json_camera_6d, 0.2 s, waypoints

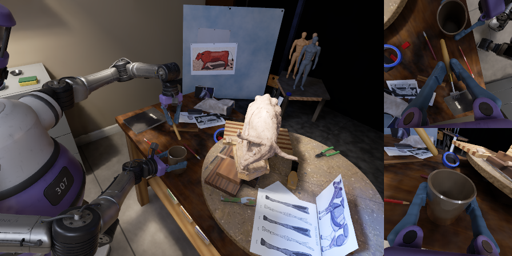R -65 129 945, 72 -16 68, 65 48 -59, 79. L -81 -30 961, 5 90 44, -86 26 -45, 10. Camera 736, 4 -80 -60
{"right": {"position": [-0.065, 0.129, 0.945], "rotation": [0.230, -0.865, -0.446, 0.655, 0.477, -0.587], "gripper": 0.079}, "left": {"position": [-0.081, -0.030, 0.961], "rotation": [0.515, 0.356, -0.780, -0.856, 0.263, -0.445], "gripper": 0.010}}

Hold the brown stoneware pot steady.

{"right": {"position": [-0.065, 0.129, 0.945], "rotation": [0.231, -0.865, -0.445, 0.654, 0.477, -0.587], "gripper": 0.069}, "left": {"position": [-0.078, -0.028, 0.928], "rotation": [0.545, 0.475, -0.690, -0.838, 0.286, -0.465], "gripper": 0.006}}
